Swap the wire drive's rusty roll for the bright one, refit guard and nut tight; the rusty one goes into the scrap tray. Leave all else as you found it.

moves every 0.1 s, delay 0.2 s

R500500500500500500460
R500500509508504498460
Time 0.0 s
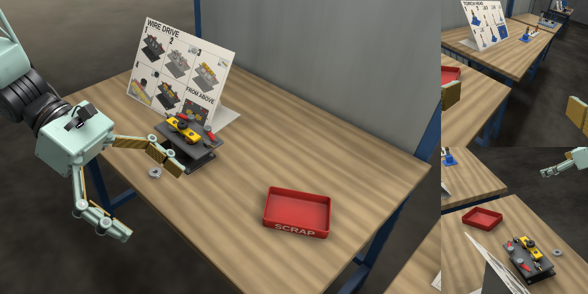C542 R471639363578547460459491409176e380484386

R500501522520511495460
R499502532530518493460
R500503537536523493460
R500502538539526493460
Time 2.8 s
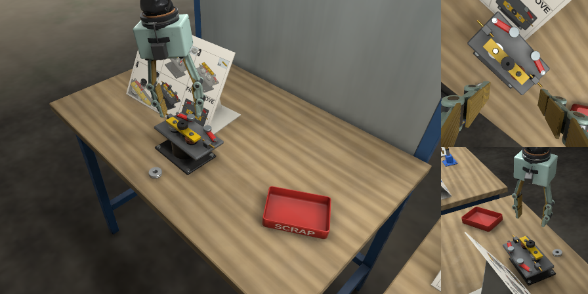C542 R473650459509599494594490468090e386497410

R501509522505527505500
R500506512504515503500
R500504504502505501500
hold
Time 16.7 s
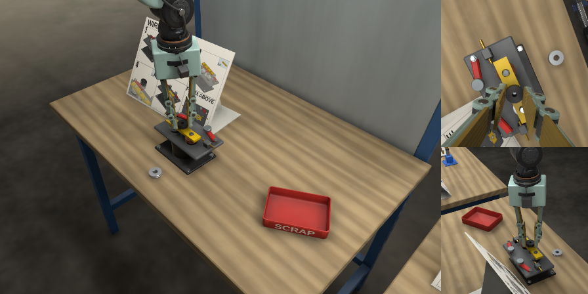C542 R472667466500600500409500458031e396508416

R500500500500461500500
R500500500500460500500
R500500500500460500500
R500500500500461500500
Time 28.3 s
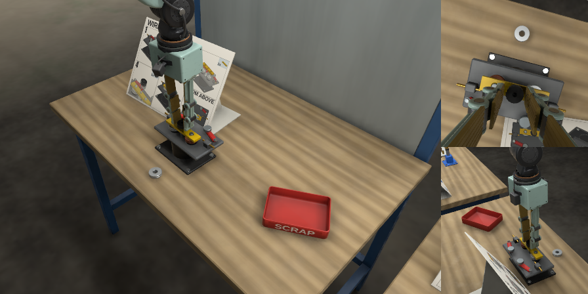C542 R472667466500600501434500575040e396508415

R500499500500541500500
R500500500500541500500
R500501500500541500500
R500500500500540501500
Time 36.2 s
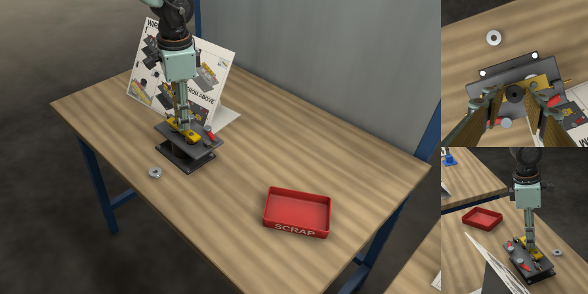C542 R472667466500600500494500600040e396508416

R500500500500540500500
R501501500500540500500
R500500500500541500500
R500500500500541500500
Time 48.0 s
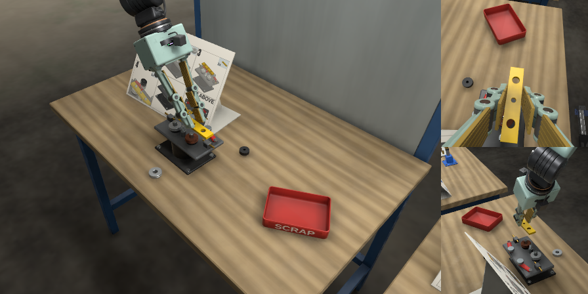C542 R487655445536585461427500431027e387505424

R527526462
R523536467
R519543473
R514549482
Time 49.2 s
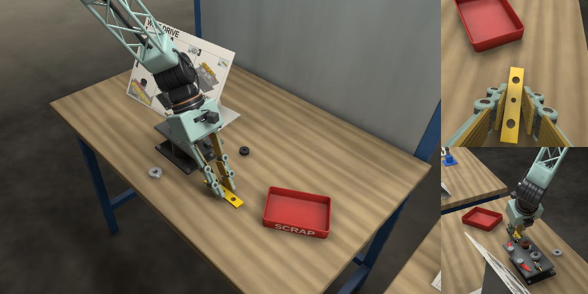C542 R503694423537584460427500431027e412528420

hold
R500501500500500500516
hold
hold
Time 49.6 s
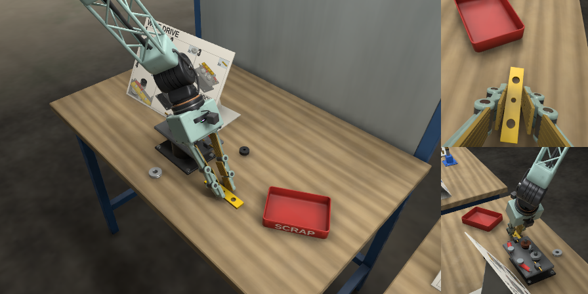C542 R503694423537584460427500431031e412528420

hold
hold
hold
R498487502500499500500
R496473504500498500510
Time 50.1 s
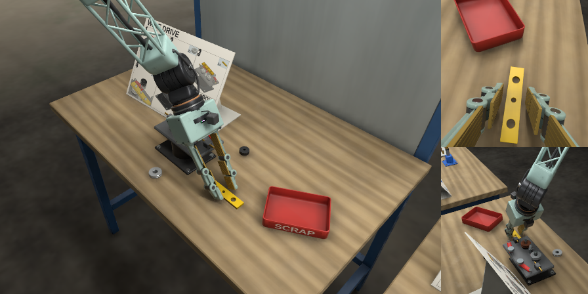C542 R503694423537584460427500431043e412528420

R493459507500496500500
R491456511499493500500
R486456518499492499500
R482460525499491499500
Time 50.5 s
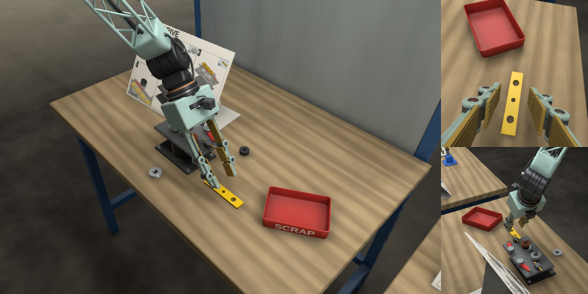C542 R500679426541583463432500426053e403516418

R480467532498490500500
R477474536499490500500
R474482540499491499500
R473490541499491499500
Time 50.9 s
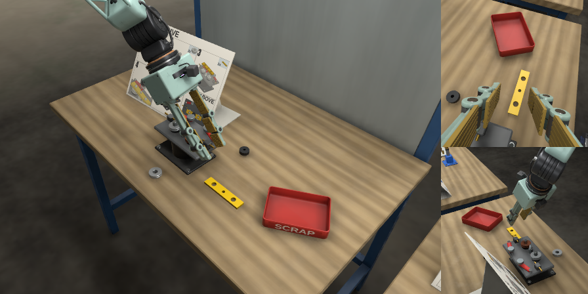C542 R490662442548582470446500416053e389504420

R475502541499492499500
R477513535499493500500
R485522523500494500500
R494526510
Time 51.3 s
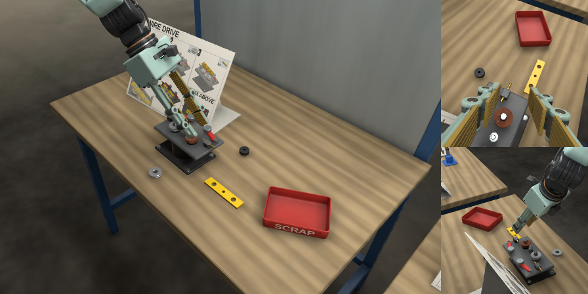C542 R479665458553581474456499410053e381503428

R499524502
R500520500501499501500
R499509499
hold
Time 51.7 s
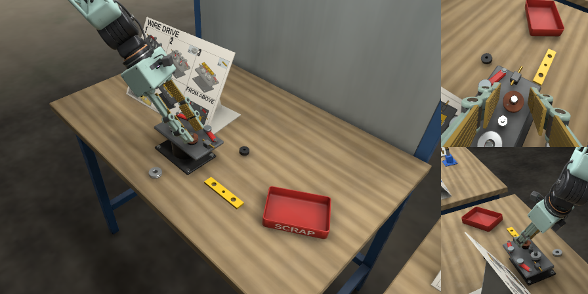C542 R478674459553581475458500409053e384509433

R500500500
R500500500500500500460
R500501500500500500460
R500500500500500500460
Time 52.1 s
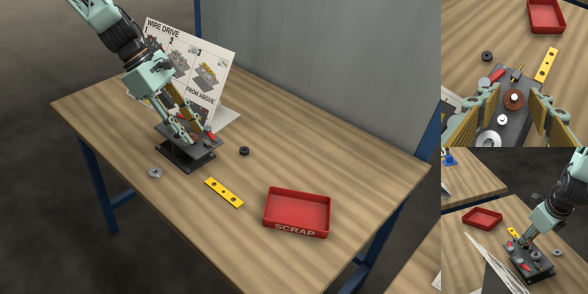C542 R478674459553581476458500409053e384509433

R500500499500500500460
R500500500500500500490
R500500500500500500490
R500500500500500500490
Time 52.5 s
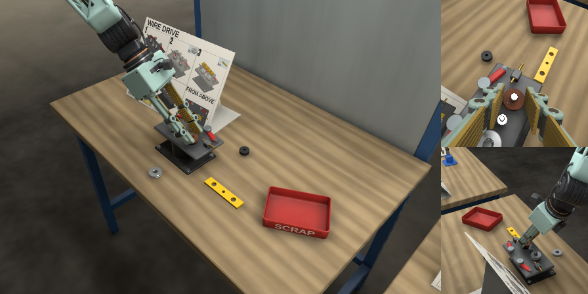C542 R478674459553581476458500409039e384509433

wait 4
R500489500
R501477499501501500500
R505472496505509499500
R512478493510518498500
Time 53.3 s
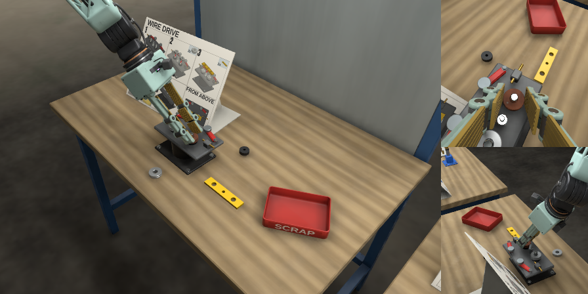C542 R478669459554581476458501409039e382506431

R521488487516529498500
R527494482520538497500
R530499480522541496500
R529501480521542496500
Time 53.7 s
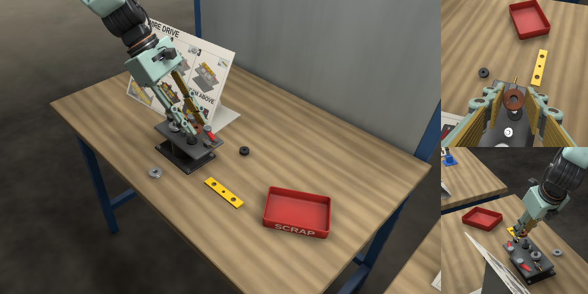C542 R484663455547584474430518430039e386505424

R528502480521542496500
R528505481521541497500
R526504481521541497500
R526504481520542498500
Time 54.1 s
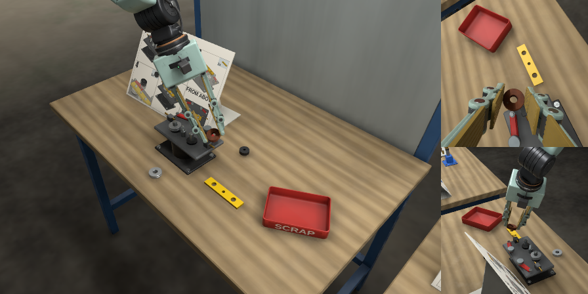C542 R497664446534591475406534496039e397509416

R525505481520543499500
R525505481520543500500
R524505481519542501500
R524506481519543502500
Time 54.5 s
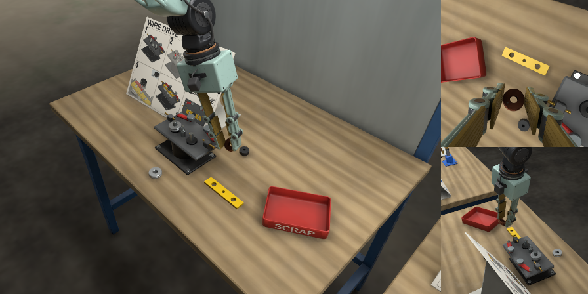C542 R510666437521597486433525570039e407514406

R524507481519543503500
R524506480519543503500
R525507480519543504500
R524508480519544506500
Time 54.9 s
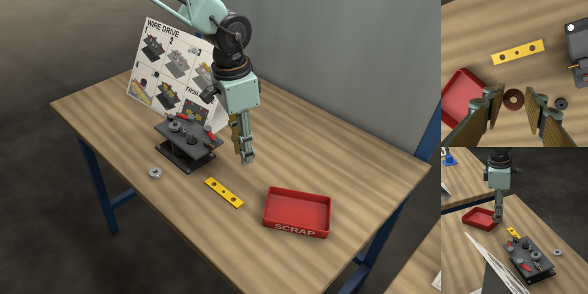C542 R519668429513599499485503599039e418519394

R524507480519543508500
R524509479519542509500
R524510478519542510500
R525510478519542510500
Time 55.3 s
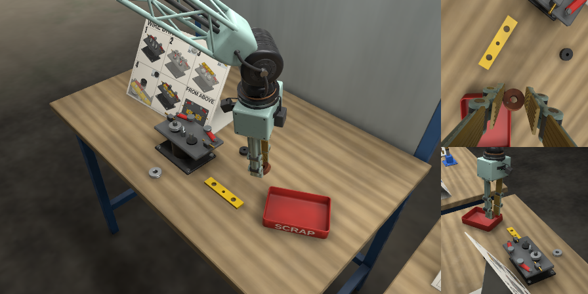C542 R530672421508598519551480584039e427526379

R526511478519542512500
R525512477519541513500
R526513477519540514500
R525513477519537513500
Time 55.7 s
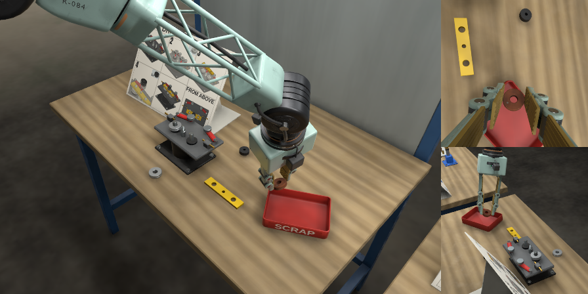C542 R541676411509591539594478528039e436535365

R521513482516529511500
R514511487511520507500
R506506494505510503500
hold
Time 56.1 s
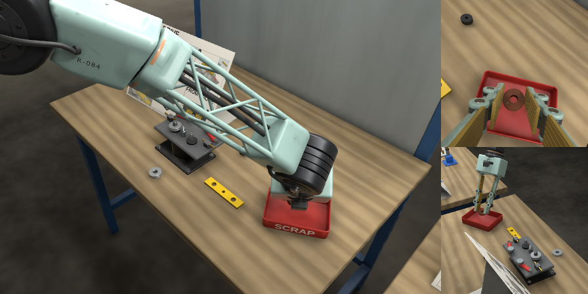C542 R551682402515582555597498476039e442545353

hold
R499500500499500500500
hold
R500507501
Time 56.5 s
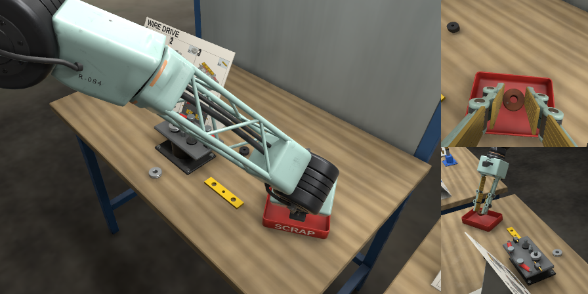C542 R551683402518581556595500470039e441544353

R500518501
R500525501
R499523500
R499515500
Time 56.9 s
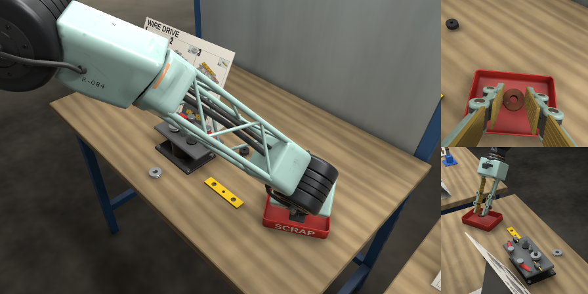C542 R552688402517581556596500471038e443549353

R500506500
R500501500500501500514
hold
hold
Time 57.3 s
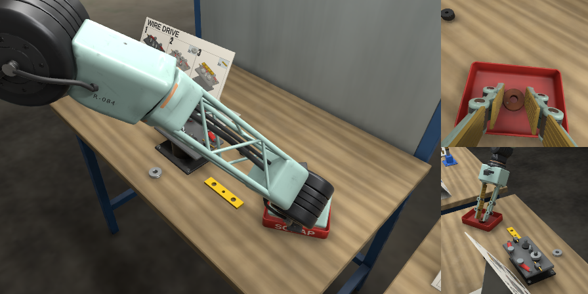C542 R551693402518581556595500470039e444551353

hold
hold
hold
hold
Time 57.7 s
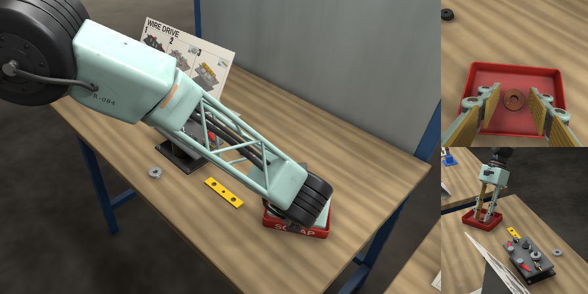C542 R551693402518581556595500470053e444551353

hold
R499487500498497499500
R496474499495493497500
R483468498488482492500
R470474498480471489500
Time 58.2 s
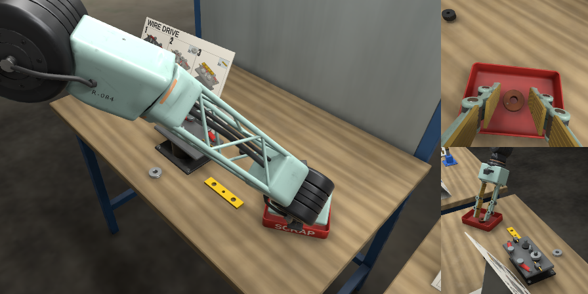C542 R551688402517582555597497474053e442547353

R461480500476464489500
R457485501474460490500
R458492503474458491500
R458494506474457493500
